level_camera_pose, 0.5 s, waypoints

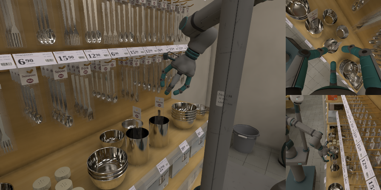R 123 229 794, -45 87 21, 32 -7 95, 56, tips 0 -31 179, 36 20 179, -36 20 179. Camera 552, 0 31 95, 100 1 0
R531557448455587521532493595056t500500500i500500500m500500500

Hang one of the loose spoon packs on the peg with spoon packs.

R527568455451583527549500587056
